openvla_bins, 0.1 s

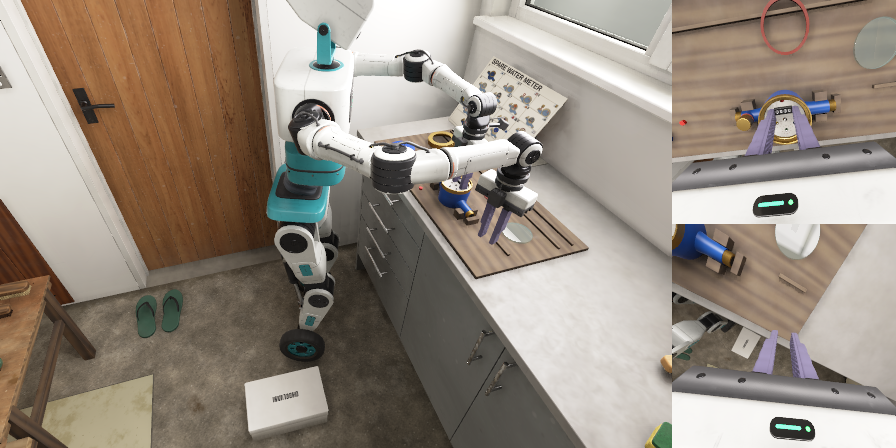R 399 29 1009, -2 74 67, 61 54 -58, 23. L 397 -135 1232, -1 74 67, 31 64 -70, 31. Base. Camera 1719, 2 -74 -67

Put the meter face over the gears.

128 128 128 128 128 128 47 128 127 127 128 128 128 92 128 128 128
